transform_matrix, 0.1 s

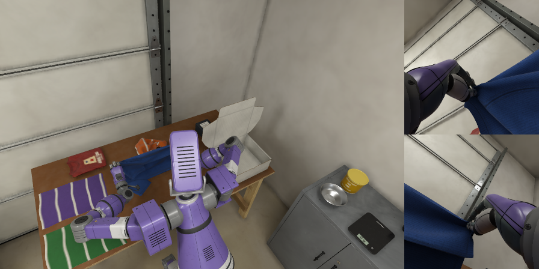R 597 -218 188, 92 -1 -39, 39 -1 92, 0, tips 17 46 122, 22 58 126, 4 53 124, -12 50 122. L 599 208 187, 92 -1 -40, -40 0 -92, 0, tips 17 -43 123, 22 -58 126, 5 -56 125, -12 -51 122. Base. Camera -402 301 1390, 58 -41 -70, -51 -86 8
right matrix: 0.010 0.389 0.921 0.597 1.000 -0.007 -0.008 -0.218 0.003 0.921 -0.389 0.188; gripper: 0.000; thumb: 0.017 0.046 0.122; index: 0.022 0.058 0.126; middle: 0.004 0.053 0.124; ring: -0.012 0.050 0.122
left matrix: -0.006 -0.397 0.918 0.599 -1.000 0.003 -0.005 0.208 -0.001 -0.918 -0.397 0.187; gripper: 0.000; thumb: 0.017 -0.043 0.123; index: 0.022 -0.058 0.126; middle: 0.005 -0.056 0.125; ring: -0.012 -0.051 0.122
base: 0.000 0.000 0.000

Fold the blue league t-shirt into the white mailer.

right matrix: 0.011 0.259 0.966 0.613 1.000 -0.002 -0.010 -0.219 -0.001 0.966 -0.259 0.200; thumb: 0.021 0.077 0.103; index: 0.019 0.033 0.114; middle: 0.004 0.045 0.120
left matrix: -0.007 -0.261 0.965 0.615 -1.000 0.001 -0.007 0.207 0.001 -0.965 -0.261 0.200; thumb: 0.021 -0.076 0.104; index: 0.019 -0.033 0.114; middle: 0.005 -0.044 0.119
